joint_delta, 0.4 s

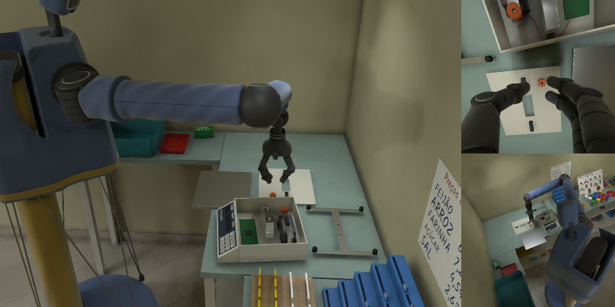R joints 100 50 -113 107 -73 0 6, 729 -338 121, 2 0 -100, -76 65 -1, 29, tips 0 -26 177, 15 25 178, -15 25 178. Torso joints 749. Base. Camera -78 -1553 1048, 39 78 -49, 89 -45 -1

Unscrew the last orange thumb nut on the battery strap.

R514571526519454510901499t500500500i500500500m500499500 T502 B500500500
